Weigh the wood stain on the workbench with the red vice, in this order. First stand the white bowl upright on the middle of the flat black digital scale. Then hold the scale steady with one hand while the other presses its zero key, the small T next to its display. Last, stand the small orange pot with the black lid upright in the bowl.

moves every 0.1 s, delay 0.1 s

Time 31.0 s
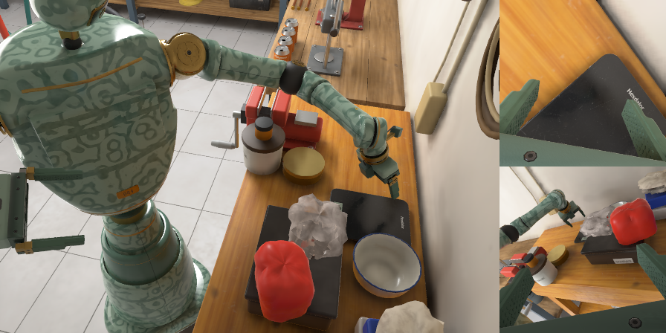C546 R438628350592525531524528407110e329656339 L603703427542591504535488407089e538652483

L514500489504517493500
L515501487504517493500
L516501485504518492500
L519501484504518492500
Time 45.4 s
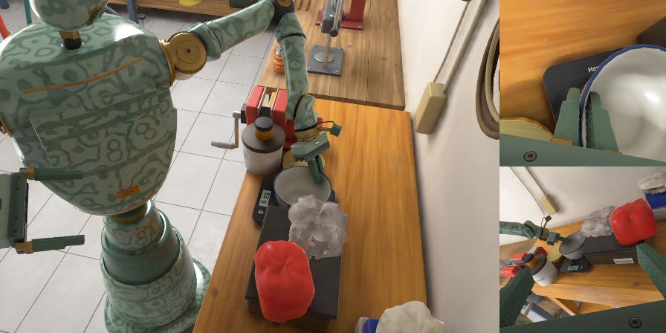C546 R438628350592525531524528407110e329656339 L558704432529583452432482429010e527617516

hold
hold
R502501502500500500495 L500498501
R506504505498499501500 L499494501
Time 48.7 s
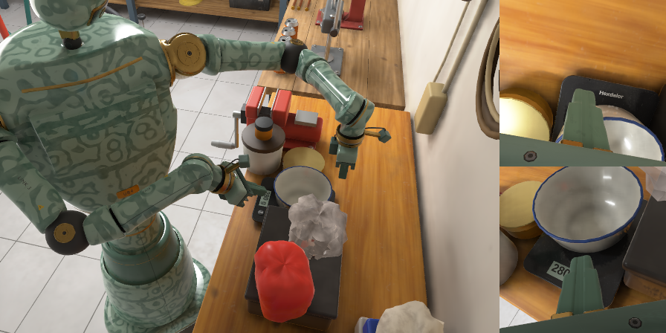C546 R518694414573561531538500408000e415669363 L572696429505600499477500403000e538641495

R502524501 L499527500
R502531501 L499535500500499500500e499508498
R501532501 L500535500
R500528501 L500528499
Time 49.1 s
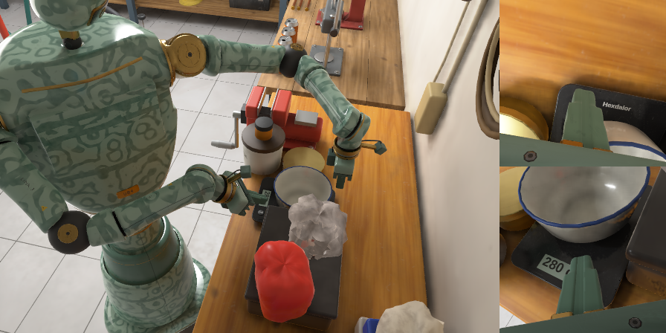C546 R519704414573561530538500408000e414673366 L572707429505600499477500403000e537644494

R500519500 L499519500
R500511500 L499512501
hold
R499501500 L500501500
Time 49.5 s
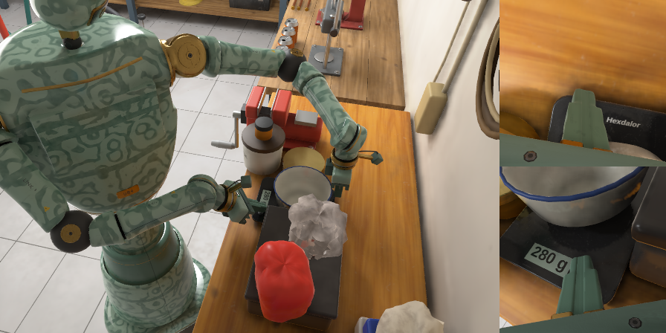C546 R519711414573561530538500408000e413677369 L572715429505600499477500403000e537647493

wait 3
L499500500
L499501500
hold
L500501500
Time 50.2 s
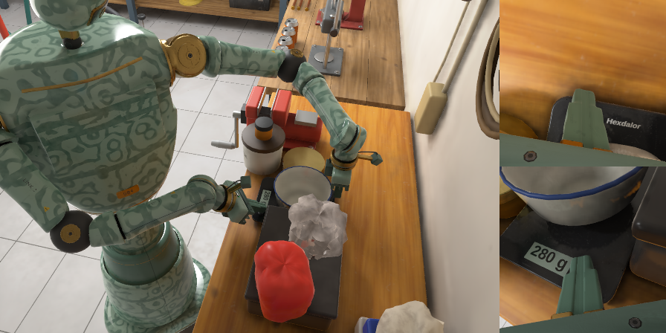C546 R519711414573561530538500408000e413677369 L571715429505600499477500403000e537647493

L500502500
hold
L500501500
L500501501
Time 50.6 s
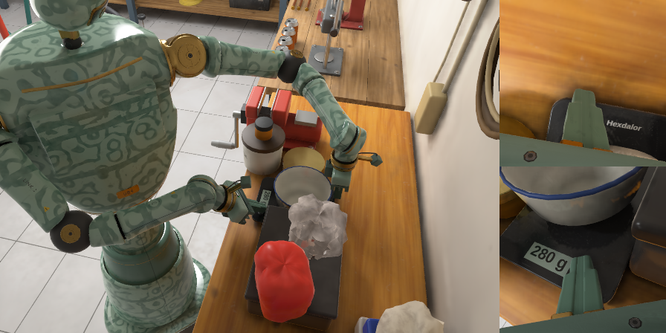C546 R519711414573561530538500408000e413677369 L572716429505600499477500403000e537648493

L499502501
L499502500
hold
hold
R500501500
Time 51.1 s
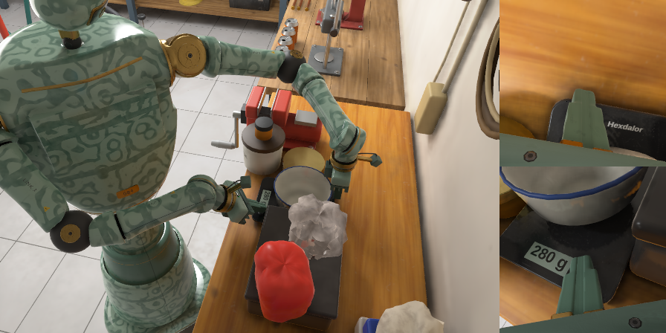C546 R519711414573561530538500408000e413677369 L572716429505600499477500403000e537648493

R500503500 L500502500
R500505500
R500506500
R500500500500500500500
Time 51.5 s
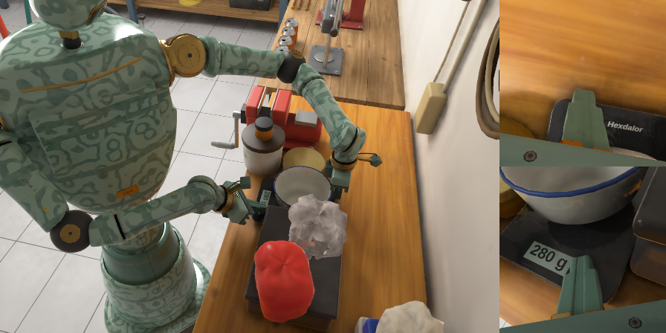C546 R519712414573561531538500408000e413677369 L572716429505600499477500403000e537648493

hold
hold
hold
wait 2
R500494500499500501500
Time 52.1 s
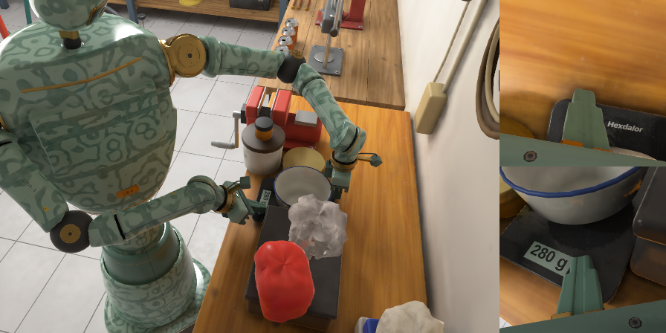C546 R519712414573561530538500408000e413677369 L572716429505600499477500403000e537648493

R500487500
R501480500
R501477500
R501478499
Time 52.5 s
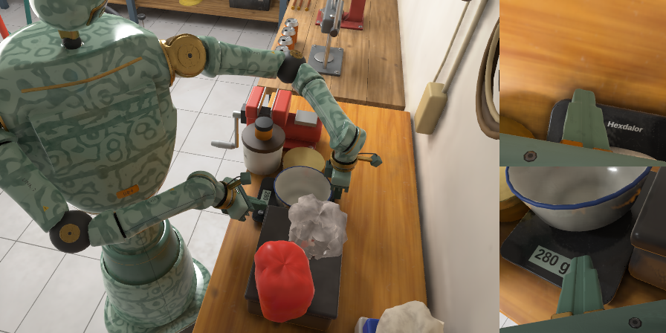C546 R519707414573562530538500408000e414675368 L572716429505600499477500403000e537648493

R500482500
R500488500
R500493500
R500497500
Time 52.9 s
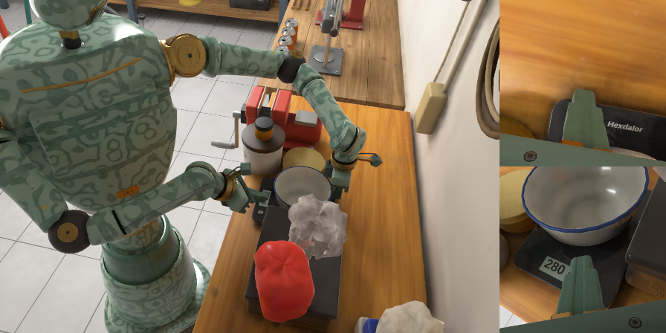C546 R519699414573562530538500408000e415671365 L572716429505600499477500403000e537648493

hold
hold
hold
hold
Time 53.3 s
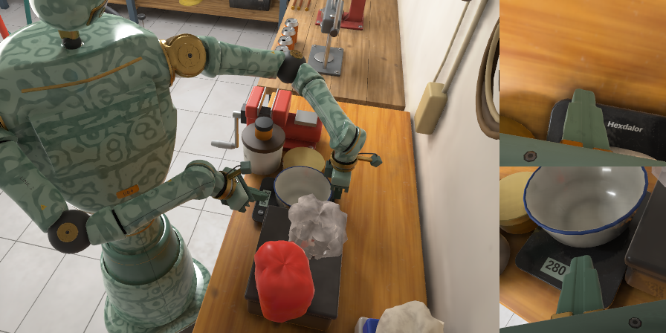C546 R519699414573562530538500408000e415671365 L572716429505600499477500403000e537648493

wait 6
R500496500e500496500 L500499500e500498500
R500491500e500490501 L500493500e499493500
R500484500e499483502 L500485500e499487500
R499479501e499478502 L499478500e498482500
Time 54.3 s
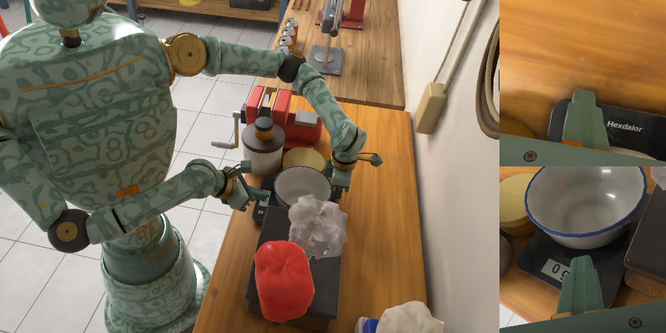C546 R519696414573562530538500408000e415668365 L572715429505600499477500403000e536645493

R499474501e500474501 L499473500e499478500
R500473500e500473500 L499473500e499478501
R500477500e499476501 L500476500e499480500
R500479500e499477502 L500478500e499481500
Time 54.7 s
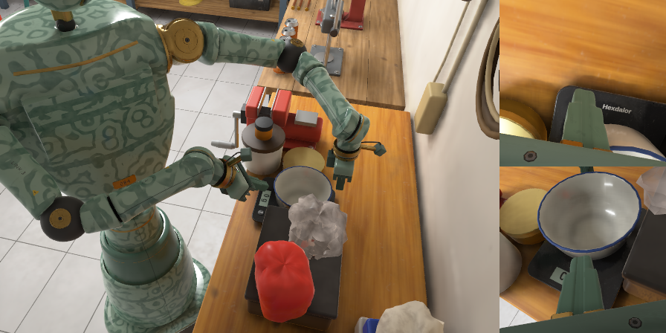C546 R519687414573562530538500408000e415659366 L572705429505600499477500403000e536638493

R499479500e499477502 L500478500e499480500
R499478500e499478502 L499479500e499480500
R499479500e499478502 L499479500e499480500
R500479500e499478502 L499479500e499481500
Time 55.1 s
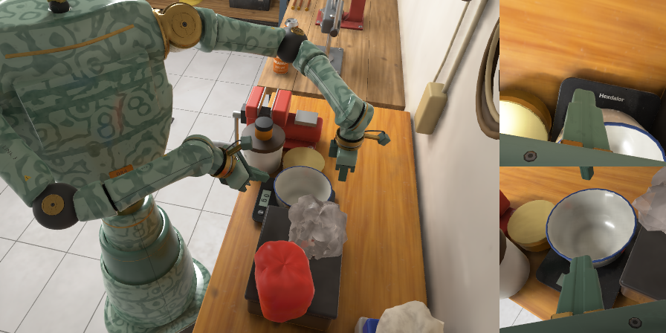C546 R519677414573562530539500408000e414648367 L572695429505600499477500403000e535628493

R500480500e499478502 L500480500e499481500
R500479500e499478501 L500479500e499480500
R499479500e499478501 L499479500e499480500
R499478500e499477501 L499478500e499480500
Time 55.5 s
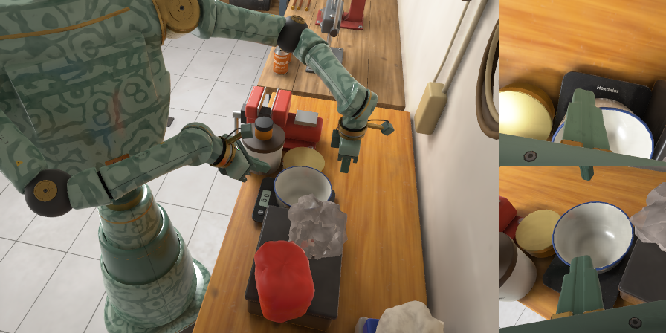C546 R519669414573562530539500408000e414638367 L572687429505600499477500403000e535620492

R499478500e499477501 L500478500e499479500
R500478500e500476501 L500478500e499479500
R500479500e500477501 L499479500e499479500
R500480500e499478501 L499480500e499479500
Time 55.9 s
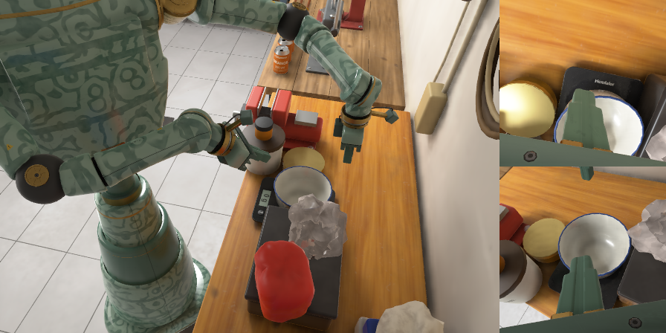C546 R519661414573562530538500408000e414631367 L572679429505600499477500403000e535613492

R499484500e499480502 L500483501e499481499
R499489500e499486502 L500489500e499487499
Re500494501
hold
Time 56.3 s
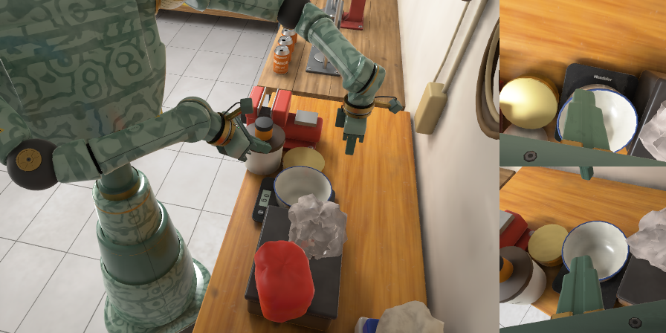C546 R519654414573562530538500408000e413623368 L572672429505600499477500403000e534606492

hold
hold
hold
R496495498 L494501501500500500510
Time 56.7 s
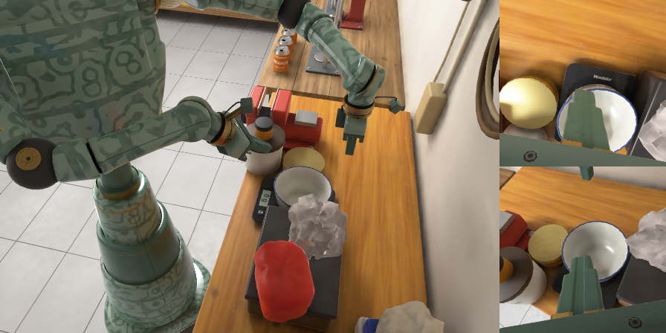C546 R519654414573562530538500408000e414623368 L572672429505600499477500403000e534606492

R492491493 L487504502500500500517
R485484484 L475509504
R478478477 L465513504500500499516
R473476473 L456515503
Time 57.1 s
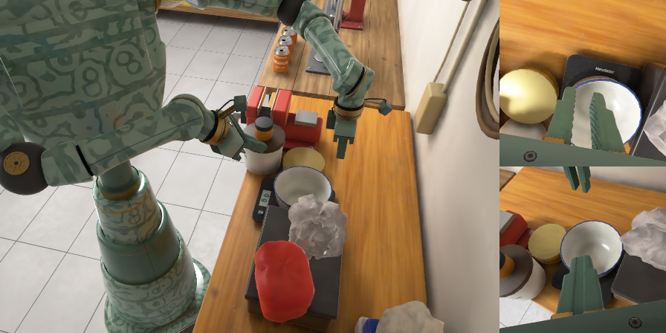C546 R515649409573562530538499408000e411622364 L565675430505600499477500403031e534605494

R473476473501500500500 L452516503500500499516
R479483479 L451516503500499498500
R487489486 L450516503500499498513
R494494494 L450517501499500499500
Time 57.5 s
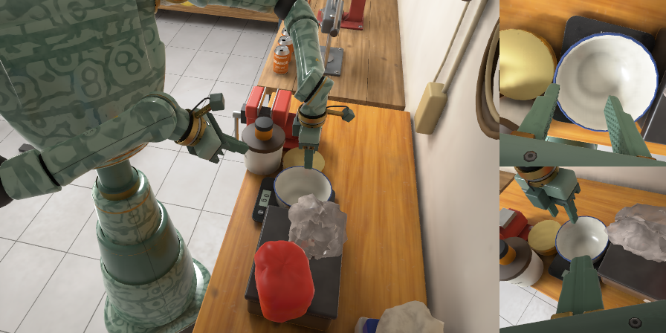C546 R505641399573561530538500408000e402618353 L545682431508600499478501403061e532604499

L450518500499500499506
L451521500
L454523501500499498500
L459525501
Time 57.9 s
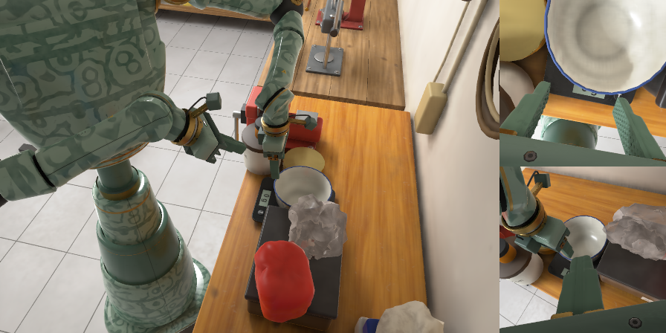C546 R505640399573561530539500408000e400618351 L522691431510599498478500402068e529612499

L467525501499500498500
L477520502
L485514502
L494506501
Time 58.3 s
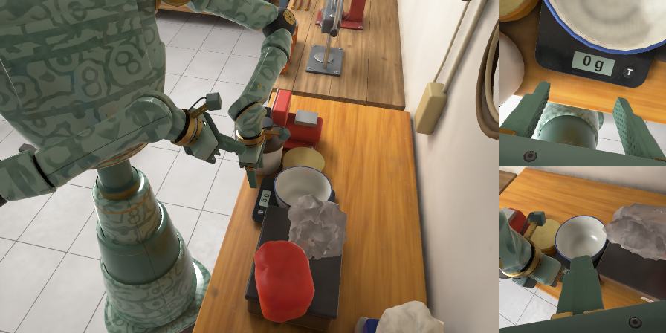C546 R505640399573561530539500408000e400618351 L511699431512599497478500402068e526620498

L498502500
hold
hold
L499507501
L498516500
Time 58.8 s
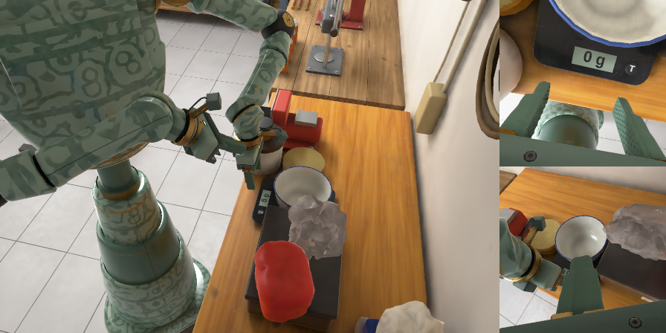C546 R505640399573561530539500408000e400618351 L511701431512599497478500402068e525621497

L496527500
L495532500
L496530500
L497525500
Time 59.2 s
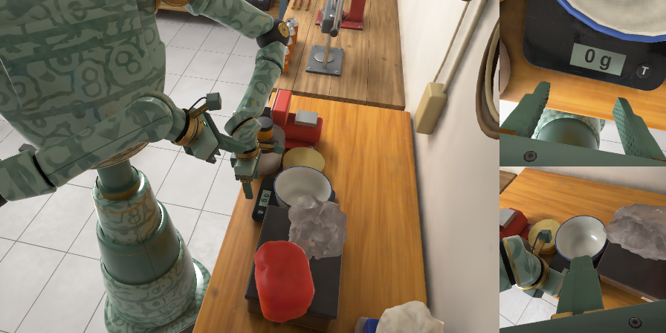C546 R505640399573561530539500408000e400618351 L509713431512599497478500402068e521628496

L499517500
L501511500
L504505499
L508502499
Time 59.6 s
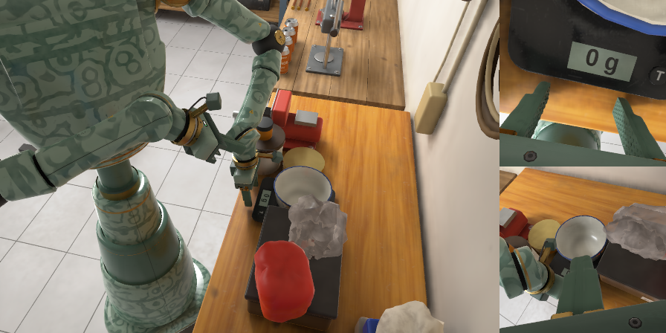C546 R505640399573561530539500408000e400618351 L509718431512599497478500402068e520630495

L513499497
L518499497500499500500
L525499496
L528499496
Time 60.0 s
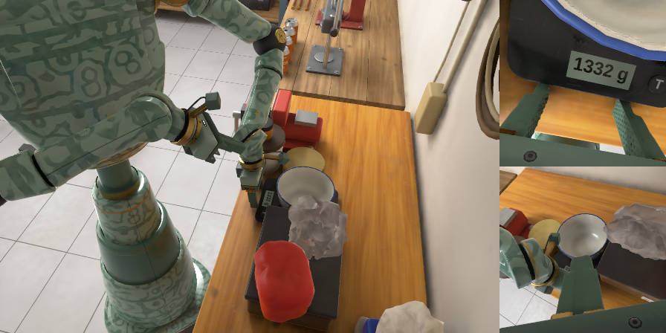C546 R504640399573561530539500408000e400618351 L514719431511599497478500402068e521629494

L530498495
L528498495
L528498495
L528499495
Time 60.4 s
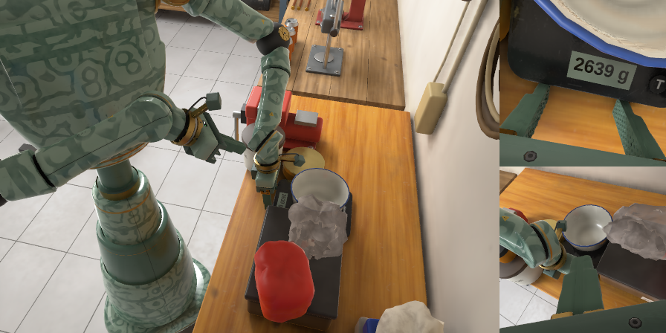C546 R504640399573561530539500408000e401618351 L525719429511599498478500402068e523627492

L529499495
L529498495
L529498495
L528499495
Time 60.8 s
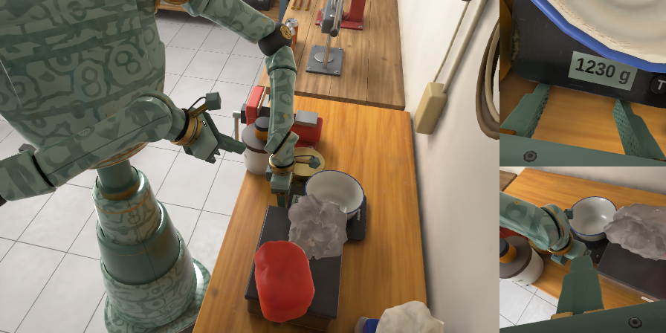C546 R505640399573561530539500408000e400618351 L534719427511599498478500402068e524626490

L528499495
L529498495
L529499495499499499500
L528498495
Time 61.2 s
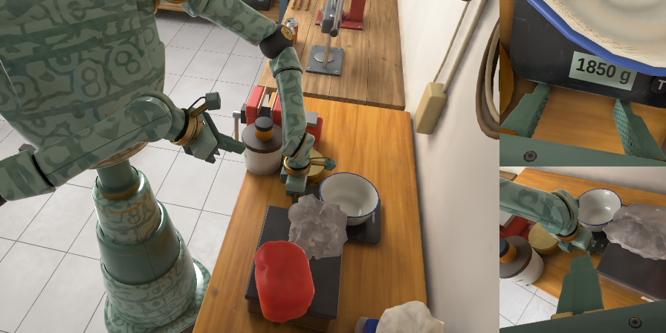C546 R504640399573561530538500408000e400618351 L546719425511599497478500402068e525626487

L524498496
L518498496
L512499498
L506499499
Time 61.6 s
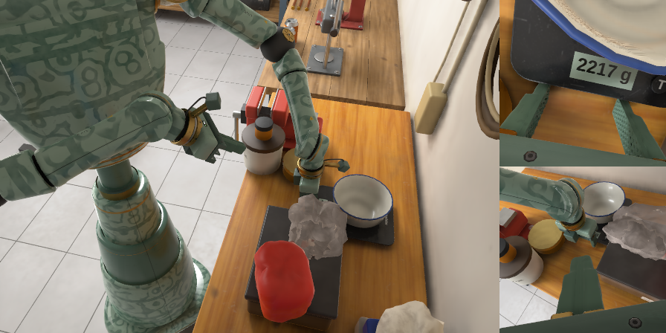C546 R504640399573561530538500408000e400618351 L552719424511599497478500402068e526626484

hold
hold
L501494500
L499487501
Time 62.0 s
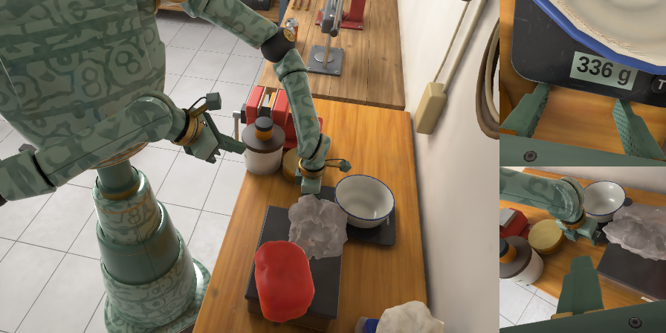C546 R505640399573561530539500408000e400618351 L553718424511599497478500402068e526626484

L497476503500498499500
L495467508501496499500
L493459515500493499500
L492454522500489499503
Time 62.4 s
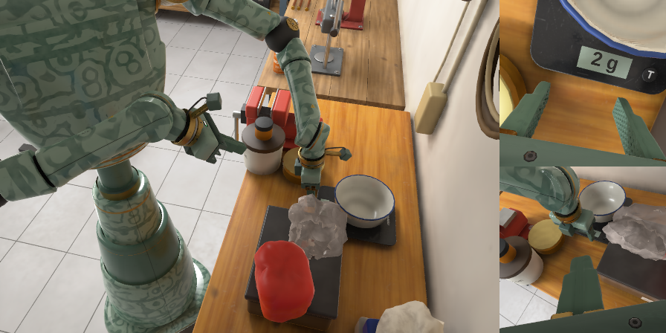C546 R505640398573561531539500408000e400618351 L551706427513599498484500401068e529618491

L491453528500485500500
L489452531501483500500
L486454534501482499500
L483456535501482499503
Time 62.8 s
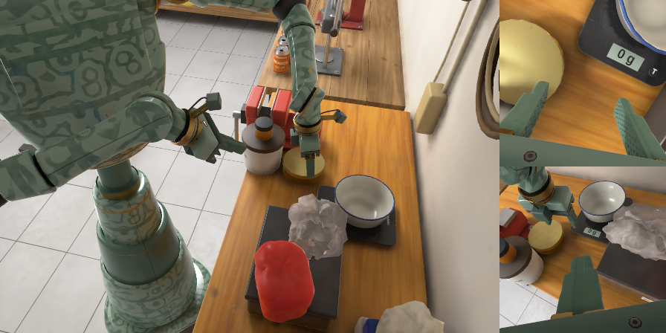C546 R505640399573561531539500408000e400618351 L547686439515599501507500400071e532600503

L479460537500482500500
L476464539500483500500
L471472541501482500500
L468482541501482499500
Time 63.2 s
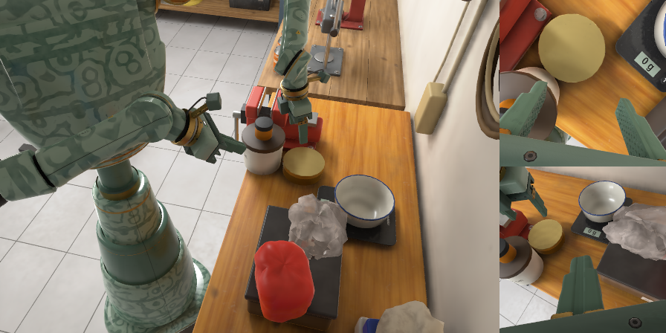C546 R505640399573561531539500408000e400618351 L539672452515599504528499404074e531582511

L467495540501482499500
L469504536500484500500
L477509527500488500500
L487508517501493500500
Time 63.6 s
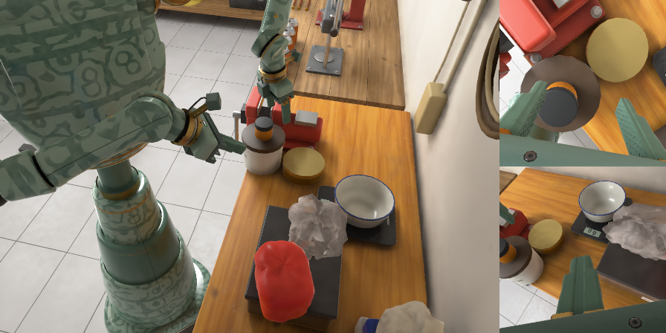C546 R505640399573561531539500408000e400618351 L527671467515599508550499413074e527566514

L493505508
hold
L499500500500500500500
hold
hold
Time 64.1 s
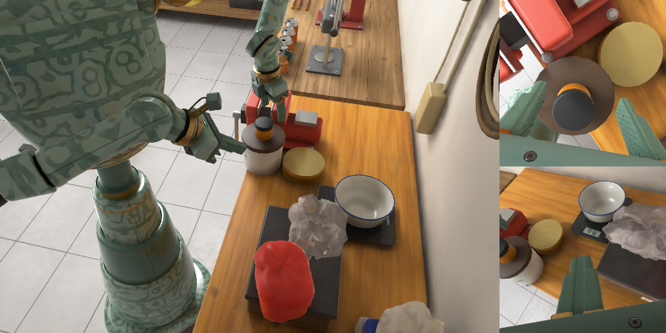C546 R505640399573561530539500408000e400618351 L524672470515598509553500416074e527566514

L500506500
L499513501
L498522501
L498529501
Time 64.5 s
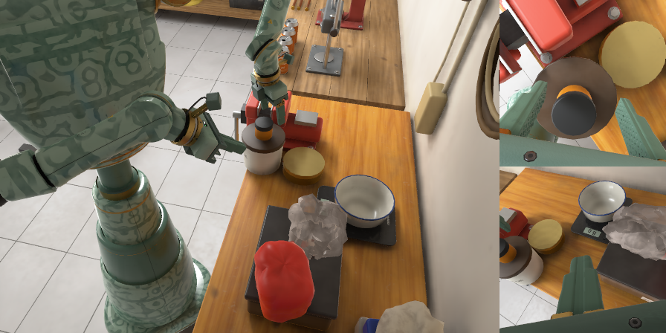C546 R505640399573561530539500408000e400618351 L524676471515598509553500415074e527568514

L499530501
L499527501
L500518500
L500510500
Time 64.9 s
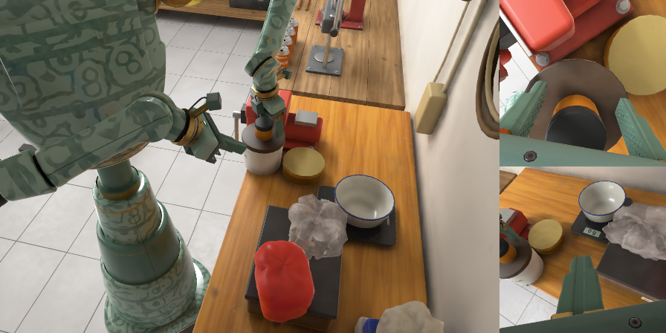C546 R505640399573561530539500408000e400618351 L523689471515598509553500415074e530581513

L499504500
hold
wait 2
L500501500
L500503500
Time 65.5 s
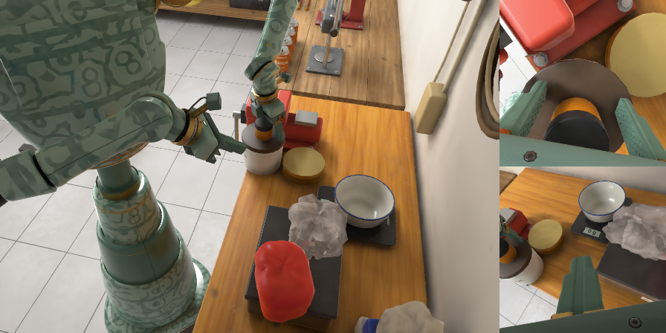C546 R505640399573561530539500408000e400618351 L523690471515598509553500415074e530582512

L500506500
L500507500
L499508500
L499508500499499500500
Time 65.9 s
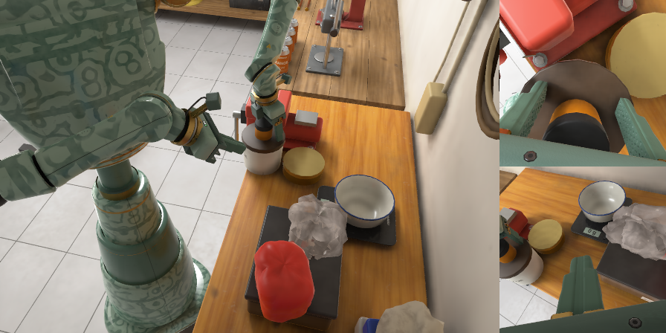C546 R504640398573561530539500408000e400618351 L523691471515598510553500415074e530583512

hold
L499509500
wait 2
L499508498
L499508494
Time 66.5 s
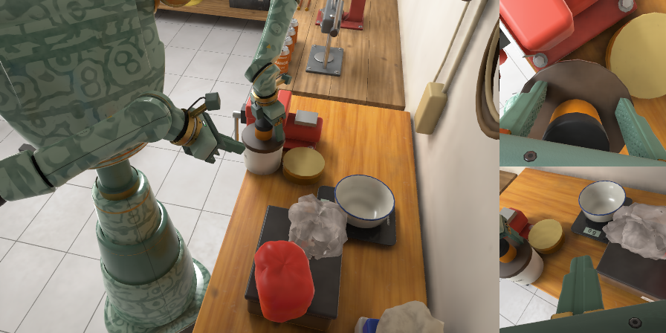C546 R504640399573561530539500408000e400618351 L523691471515598510553501415074e530583512

L497508487
L496508478
L496508472
L496508469
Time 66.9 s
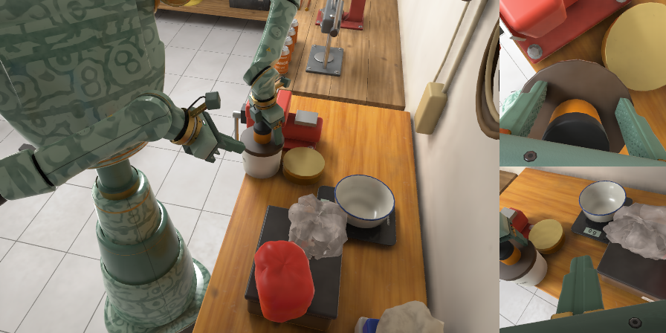C546 R504640399573561530539500408000e400618351 L522691466515598510554501416074e530587511

L497507469
L498507469498500500500
L501508469
L504507470
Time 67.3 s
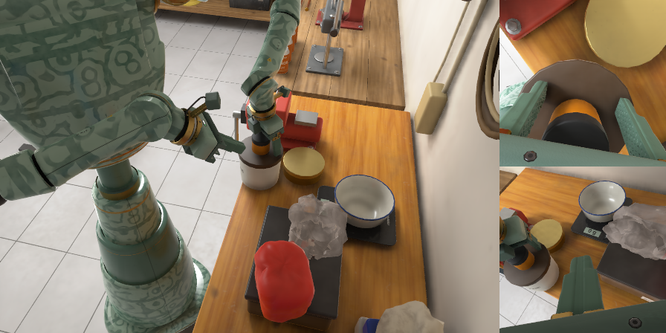C546 R504640399573561530539500408000e400618351 L521691453514598510554501416074e531599506

L507507470498499500500
L510507470
L511508470
L511508470
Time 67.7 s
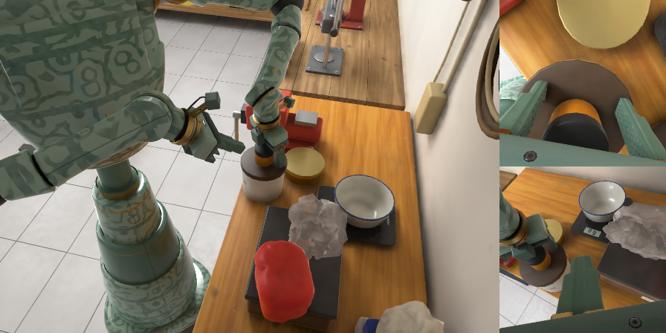C546 R504640399573561530538500408000e400618351 L524691443514599510554501416074e531605502

L511508472
L513508473
L517508476
L522508480
